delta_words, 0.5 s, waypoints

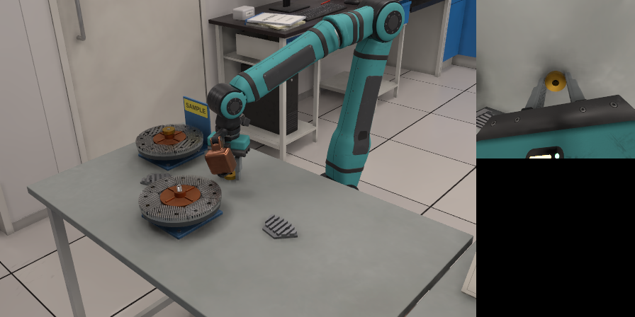R -52 739 1318, 0 100 0, 94 0 -34, 37. Camera 753, -2 46 89, 100 4 0

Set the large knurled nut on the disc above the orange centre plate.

R left 4 up 36 near 7 ccw 2 close 13
